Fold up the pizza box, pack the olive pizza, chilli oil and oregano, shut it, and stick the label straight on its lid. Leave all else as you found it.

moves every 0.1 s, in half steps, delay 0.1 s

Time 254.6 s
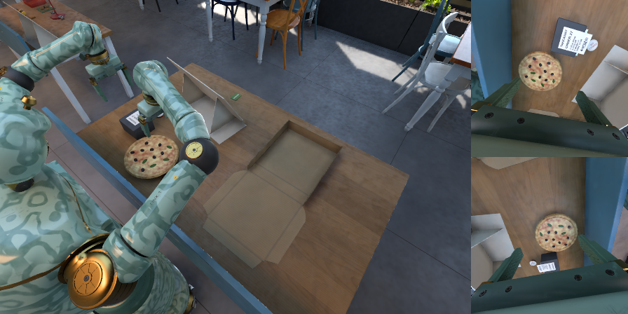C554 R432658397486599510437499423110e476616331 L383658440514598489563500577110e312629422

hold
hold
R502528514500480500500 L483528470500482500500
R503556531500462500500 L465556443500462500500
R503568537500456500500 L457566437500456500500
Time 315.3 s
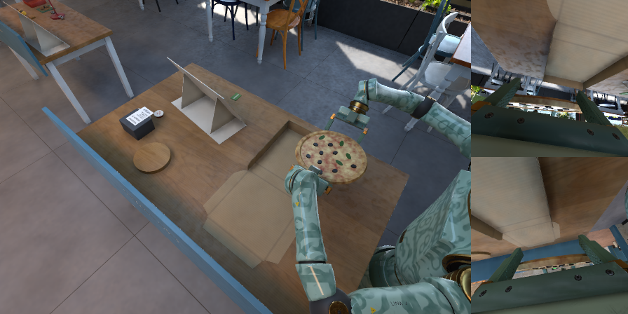C554 R597685398456571445577499437110e689671432 L567684358545571554422501563110e548657257

R500536497e496546511 L503538500e488556505
R500538497e496546511 L504540499e488556505
R500540497e496546511 L504540499e488558505
R500536497e496544511 L503536500e488556505
R502534496e497542513 L503536497e488554505
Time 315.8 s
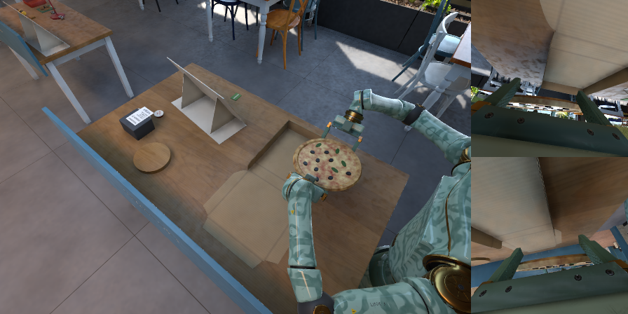C554 R597697398456571445577499437110e688686436 L567697358545571554422501563110e544676258

R502532496e497540513 L504534499e488554505
R502526496e496536514 L504526499e488550507
R502514496501500502500e495528512 L504514499e489540506
R502502496e498512507 L506504498e494522505
L506496498e500508503
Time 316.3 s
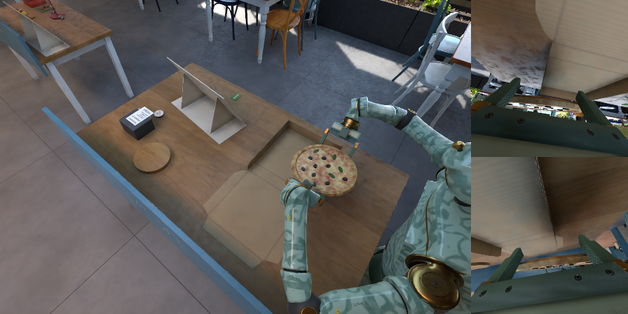C554 R597705398455571445577499436110e687694438 L567704358545571554422501563110e542687259

R502496496
hold
hold
hold
hold
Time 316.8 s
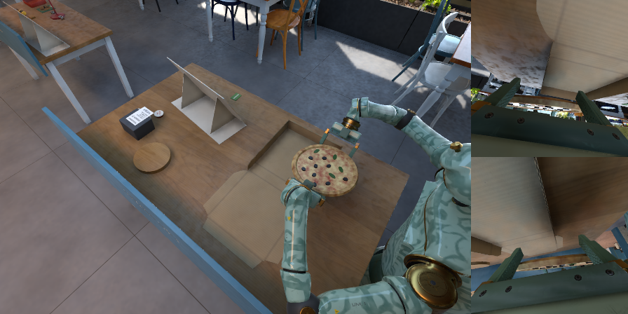C554 R597704398455571446577500436110e687694439 L567704357545571554422500563110e542688259

R495502509 L499504514
R488506526498498501500 L493508532503502500500
R479510541 L487512550
R474512553 L482514559
R472512560 L480516563
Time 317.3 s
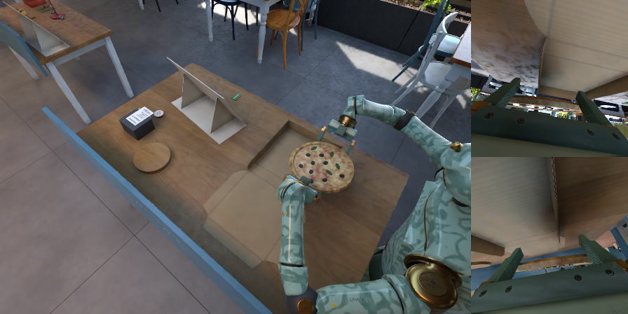C554 R595706403456570445578500437110e686694438 L565705364545570555423500564110e542689265

R473514561 L479516566
R471516563 L479516566
R471516563 L479516566
R473514559 L480516563498500501500
R474514553 L482514559
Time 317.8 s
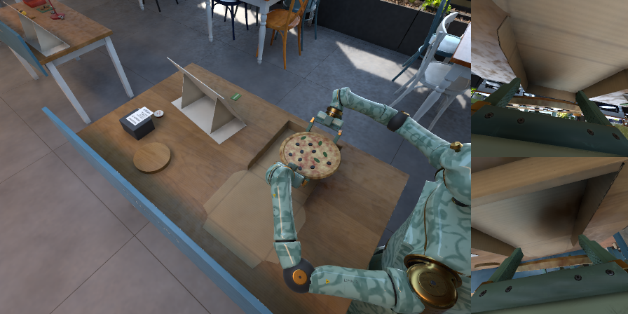C554 R588710421456570444578499438110e679694437 L558710382545570555423500564110e543691283

R477516545 L485516548
R484518531501502502500 L491518533
R491510515 L498512517
R497502503
hold
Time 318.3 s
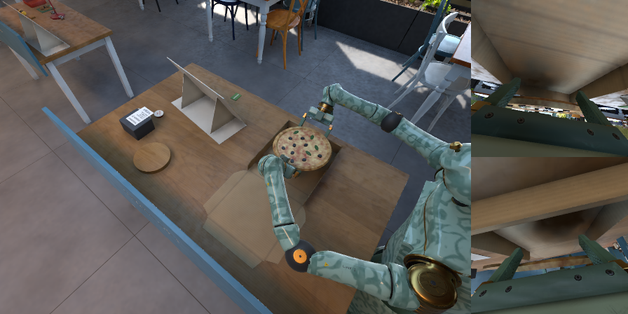C554 R583715432456570444578500438110e672694435 L554714393545571554423501564110e546692294

L503498500
hold
hold
hold
R497516497503502497500 L502518499498500501500
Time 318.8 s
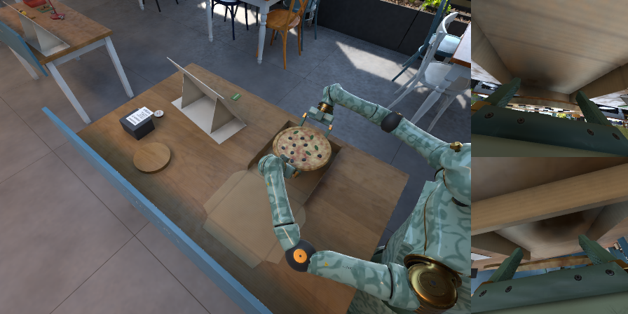C554 R583715432456570444578500438110e672694435 L554714393545571554423500564110e546692295

R497536497506502495500 L500540497494500505500
R499546498511502491500 L499550496489500509500
R502544499517502486500 L499548496484500516500
R503536500522502482500 L501536494478500521500
R504526502526502478500 L501524494474500522500
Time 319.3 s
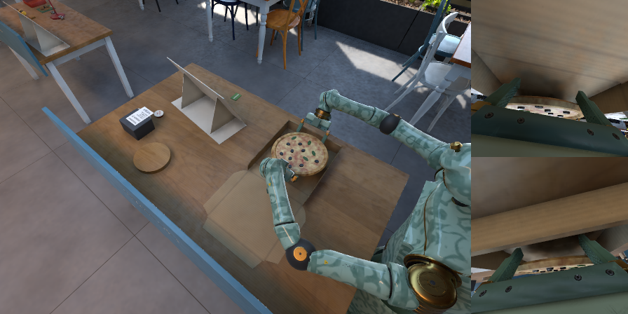C554 R583726433463581454578500437110e670696434 L553726392537581545423500564110e547693297

R504518502531502477500 L499518496472498523500
R503516503531502477500 L497516497472498526500
R501516502529502476500 L499514496472498526500
R502514499526502478500 L500512497474498522500e517466540
R500506497517502486500 L500504500483498514500
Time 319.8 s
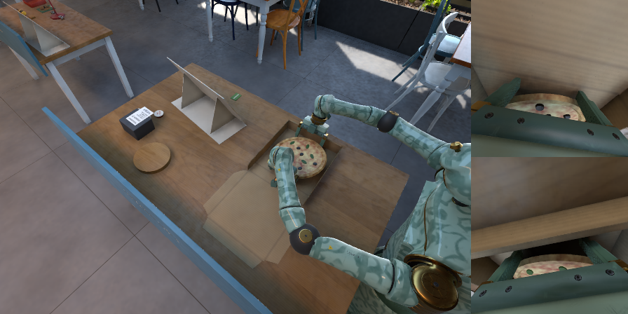C554 R585731434483596478579500438110e664691433 L552732390518596521424500565110e551684307

hold
hold
hold
R500498497502504499500 L502498499498496501500
R502500499505504496500 L500498497495496504500
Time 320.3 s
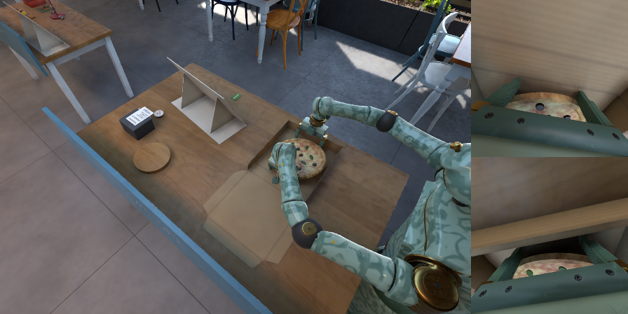C554 R585732434485597481578500438110e663690433 L552732390515597518424500564110e552683309

R503500503506502495500 L499498496494498505500
R503498503506502495500 L498498494494498505500
R505498503508502494500 L496500493492498506500
R507498505512500493500 L496498493489498509500
R506498508514500491500 L496498493488500510500
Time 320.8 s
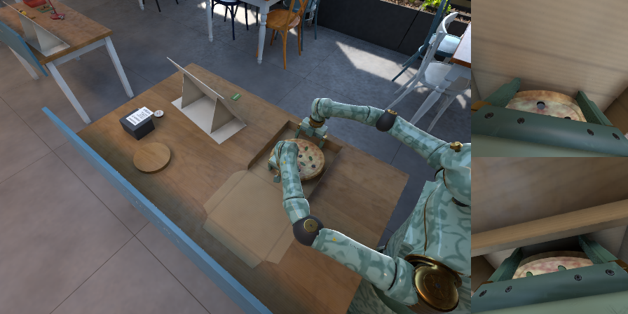C554 R585732435490599487578500437110e662689432 L551733389510599512423500564110e552682310

R507494505512502490500 L496492493489500509500
R504470502 L498470494492500506500
R503444500 L500444497497500503500
R503430500 L502430499
R502430499 L502430499
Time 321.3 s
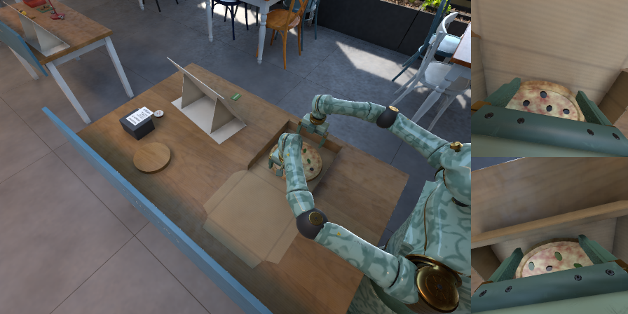C554 R586722436495600494577500437110e660681432 L550722388504600506423500564110e555674313

R500432500 L500432500
R500436500 L500436500
R502460499 L502460499
R502486499502500499500
hold
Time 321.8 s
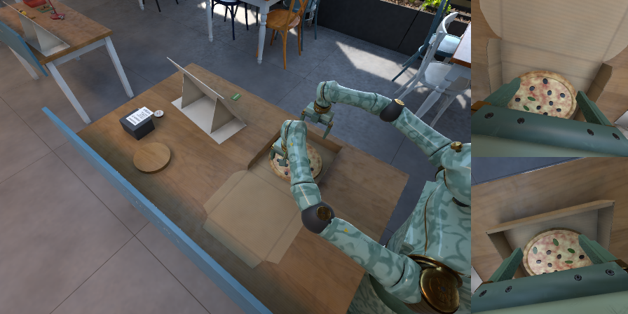C554 R586710436495600494577500437110e658673431 L550710388504600505423500564110e556667314

hold
hold
hold
R502498499 L503498497
hold
hold
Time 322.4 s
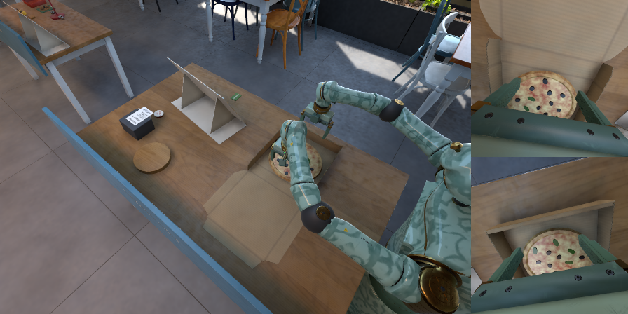C554 R586710436496600494578500437110e658673431 L550710388504600505423500564110e556667314

hold
R543496501499520506470 L529494481500482500460
R587492501499542508500 L556490464500464500460
R604490500498548510500 L569484458498460501469
R599492501498550510500 L568488457497460500500
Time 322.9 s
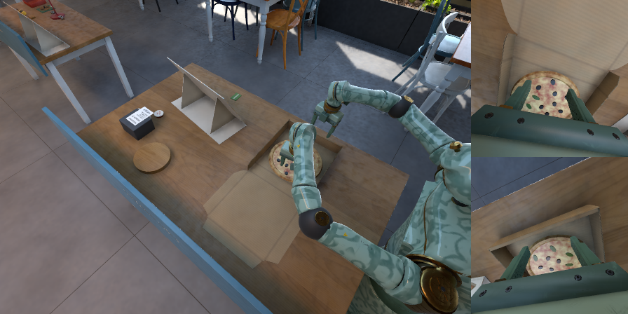C554 R601708436488599496559504420080e677673438 L560708382502600506411500546070e552662307

R598494502496550508500 L565492457499458498500
R601492503496548508500 L567490458499458498500
R602492501496550508500 L570488456496458498500
R601492503496550508500 L570488456496458498500
R599492504496548508500 L568488457499458498500
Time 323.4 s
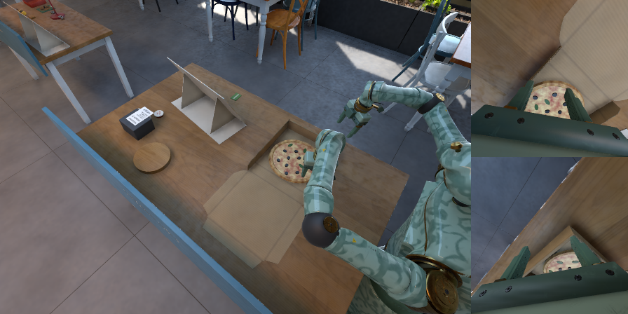C554 R625706438479598502520506402080e703672440 L577706371501600504401500513062e552654301

R599492504498550510500 L568488457499458498500
R601492503499550508500 L568488457497460500500
R601492503498548507500 L567488458496460498500
R599492504496548508500 L567490458497458497500
R599490504496550508500 L568490457499458498500
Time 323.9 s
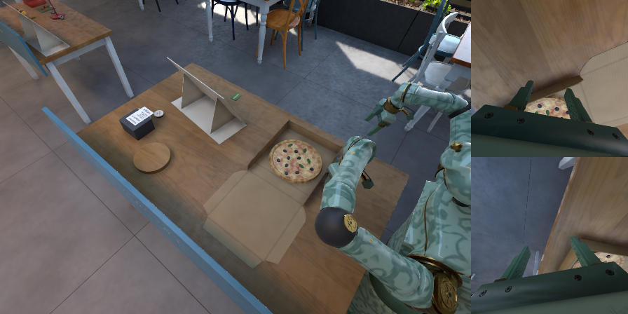C554 R655704439472595513469504405080e738675428 L597703358500600502405501470062e557639297

R602490504498550510500 L571488457497460500500
R595492505499546508500 L566488461497462500500
R559496503498530504500 L541494474499476498500
hold
R500500500 L499500498
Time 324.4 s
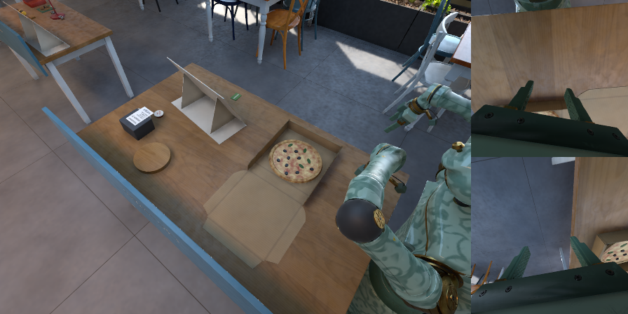C554 R674702440471594520441500419080e754677414 L609701350499600500416500446062e564629297

hold
hold
hold
L500500500 B500499501
B498496504
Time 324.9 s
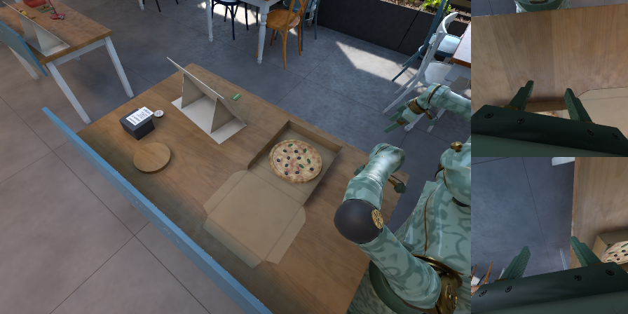C554 R673703440472594520441500419080e754677414 L609701350500600500416500446062e564630296

B496492509
B495488514
B493484518
B491481523
B490477528
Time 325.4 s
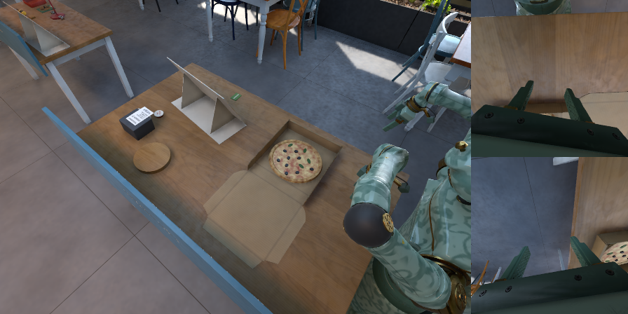C554 R672703443471594518446500416080e754677422 L613701350500600500419500441062e571630293

B489473531
B487469535
B486466539
B485463542
B484461544
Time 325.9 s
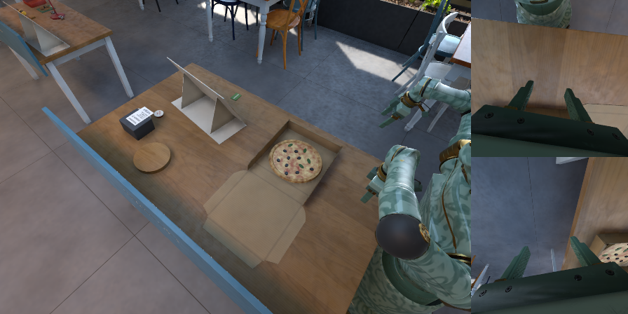C554 R668702450469594514458500409080e752677440 L622701349500600500428500431062e588630287

B483458548
B482457550
B482455551
B481454553
B481453554
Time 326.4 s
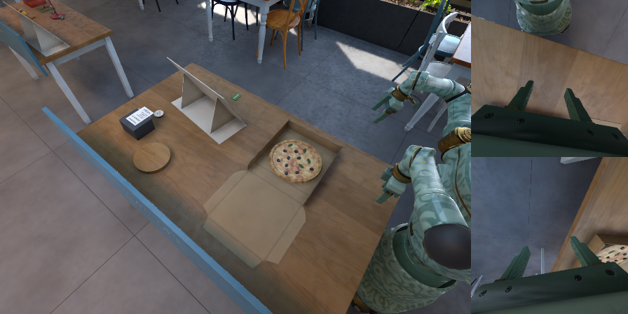C554 R661702456467594509474500403080e747677459 L634701349500600500441500419062e609630283

B481452554
B481452555
B481452554
B481453553
B481454553
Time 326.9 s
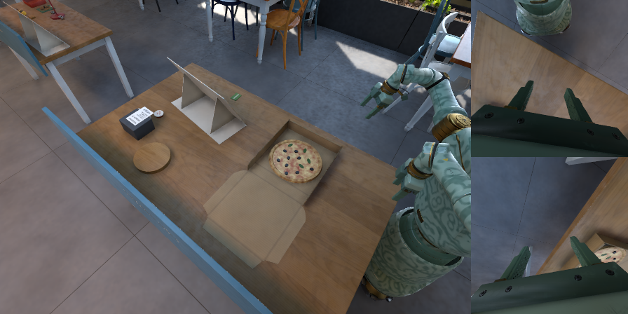C554 R651703464466594501497500400080e732677489 L649701354500600500461500408062e642630284

B482455551
B483457549
B483459547
B483461545
B485464542
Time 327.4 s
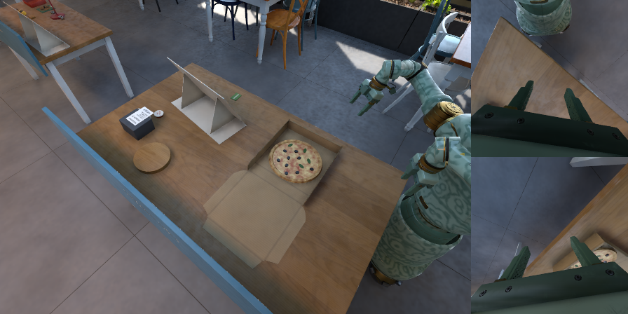C554 R642703468466594495514500401080e720677505 L659701359500600500478500403062e662630288

B486467538
B487469535
B489473531
B490477527
B491481522
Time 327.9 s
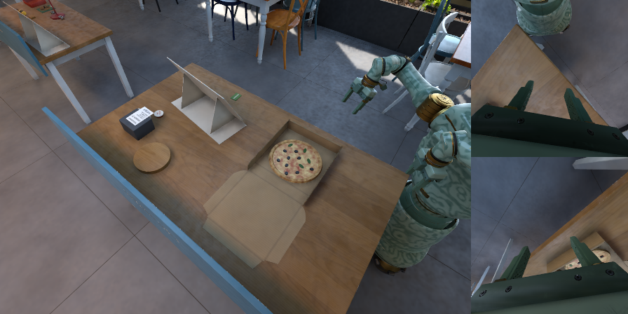C554 R635703470467594490528500404080e706677517 L667701364500600500491500400062e680630295

B493484518
B495488514
B497493509
hold
B500498501
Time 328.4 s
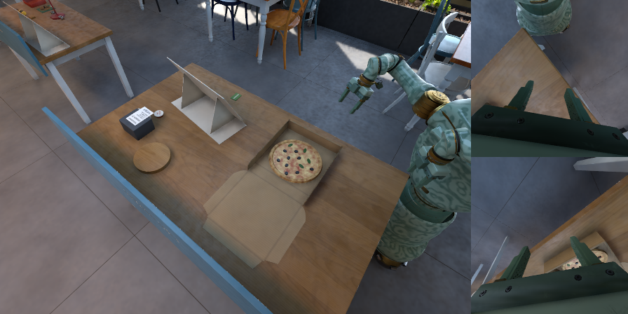C554 R632703470468594488533500406080e699677522 L670701366500600500497500400062e688630298

B500496501
B500494502
B501492503
B501489505
B501486506
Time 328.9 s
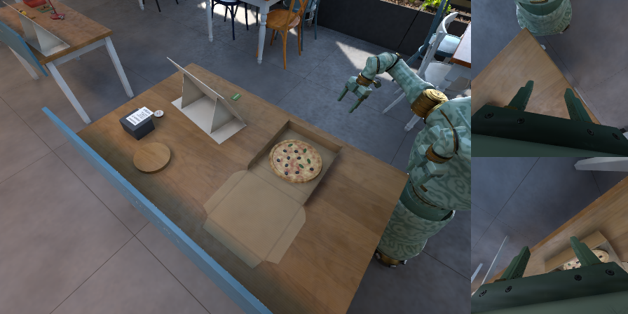C554 R630702472468594488534500406080e698677524 L669701369500600500497500400062e688630301

B501483507
B501480508
B501478510
B501476511
B501472512
